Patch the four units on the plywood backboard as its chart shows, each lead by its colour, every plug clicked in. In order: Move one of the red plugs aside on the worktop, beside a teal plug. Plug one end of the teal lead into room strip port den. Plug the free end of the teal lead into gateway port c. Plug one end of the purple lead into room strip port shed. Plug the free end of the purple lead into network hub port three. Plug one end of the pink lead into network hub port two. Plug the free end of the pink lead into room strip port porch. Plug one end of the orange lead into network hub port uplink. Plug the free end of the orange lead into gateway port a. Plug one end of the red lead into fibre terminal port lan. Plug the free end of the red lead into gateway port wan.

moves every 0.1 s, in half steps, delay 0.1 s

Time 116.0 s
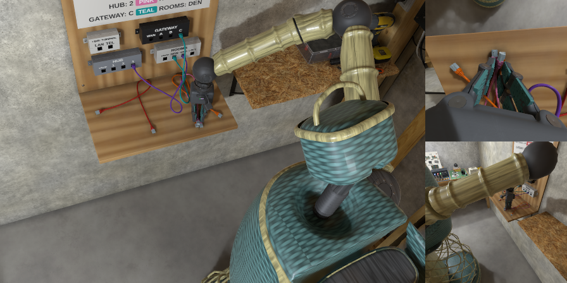C556 R530833505500600496400500498017e632711512

hold
hold
hold
hold
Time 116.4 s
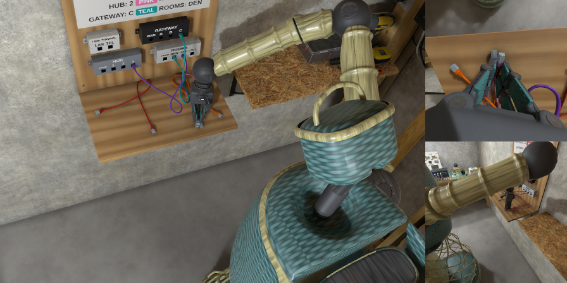C556 R530833505500600496400500498012e632711512

hold
hold
Re507514505
Re523538514
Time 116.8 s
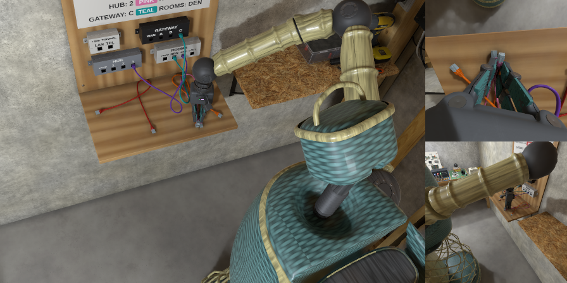C556 R530833505500600496400500498012e632711512

R501500499e530554519
Re534562520
Re529560517
Re527562516
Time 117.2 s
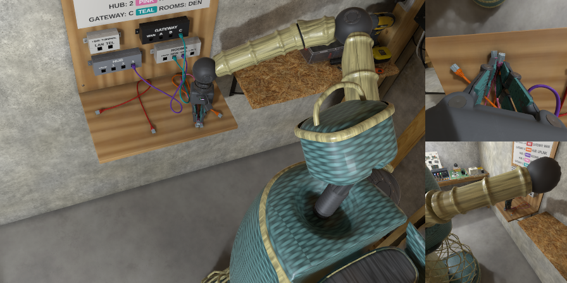C556 R530833505500600496400500498012e637721515

Re526564514
Re525568513
Re522566510
R500502500e521566508
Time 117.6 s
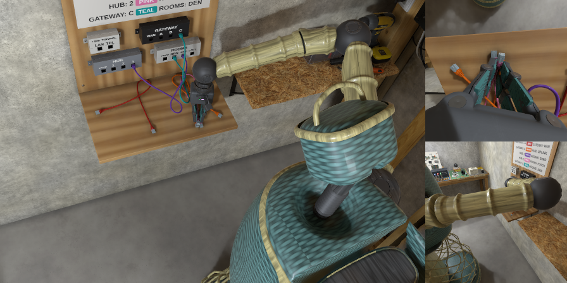C556 R530833505500600496400500498012e643735518

Re519566507
Re514562504
Re515564502
hold
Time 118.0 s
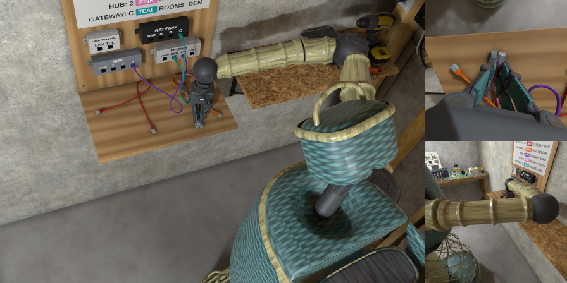C556 R530833505500600496400500498012e647749519

Re513562499
R500500497
hold
R500500500
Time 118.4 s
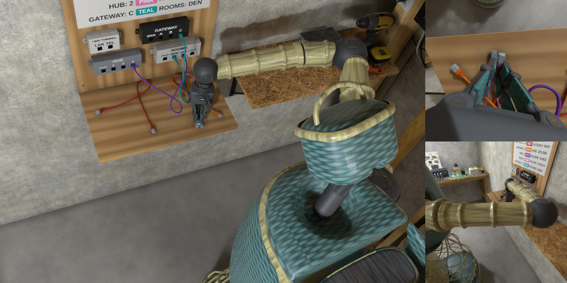C556 R530833505500600496400500498012e648754520

hold
R500500500
hold
hold
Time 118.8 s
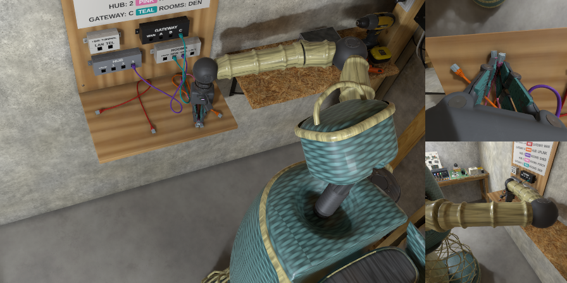C556 R530833505500600496400500498012e648753520

hold
R500470500504510502500
R500436500508520503500
R499410499511528503500
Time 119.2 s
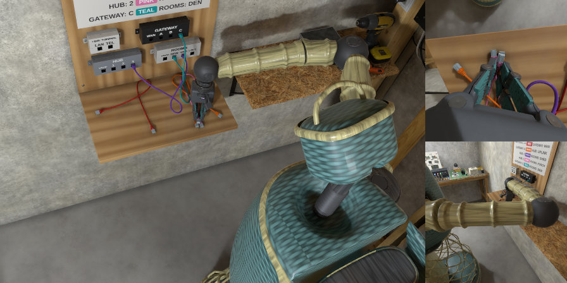C556 R530828505499600498400499503012e648752520

R499400499511532503500e510450496
R499396499511532506500
R499398501511532506500
R500398500512534508500
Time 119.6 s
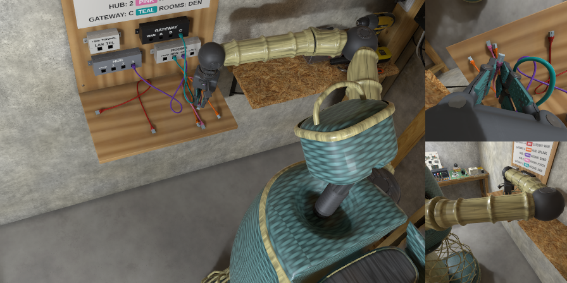C556 R530810505496600506403495523012e651741519

R497398500511534509500e508448491
R496398501509538510500e505452490
R490400507509544513500e499452490
R477414513509556516500
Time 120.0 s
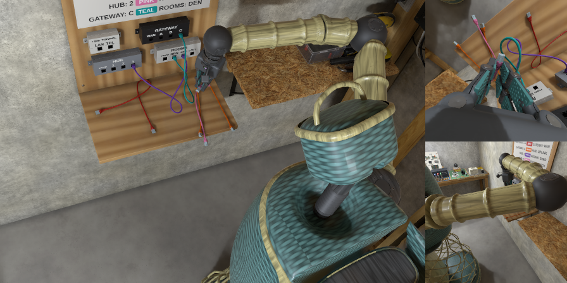C556 R529785506492598517415484551012e653729516

R462432518507566520500
R452456521507572523500
R446474527504574526500e458484498
R445488528501572528500e456502502
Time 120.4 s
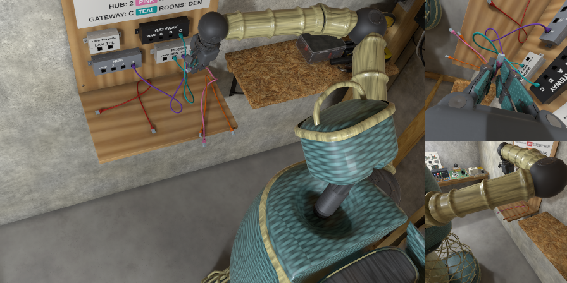C556 R521772510489595528454470584012e648719515

R444496531501572528500
R443500529500572530500
R440500529498572531500
R440500529498570534500e452510500
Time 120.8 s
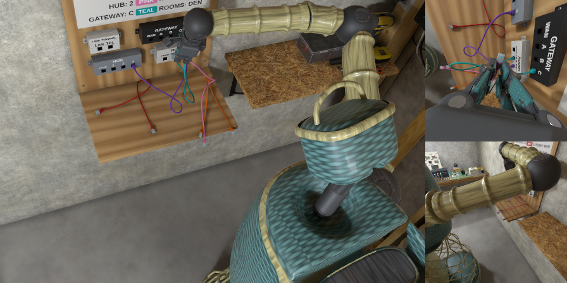C556 R509770517486593535511467594012e638719515

R440502529498570534500e450518501
R443504529498570534500
R443508529498568537500
R447524531498564537500
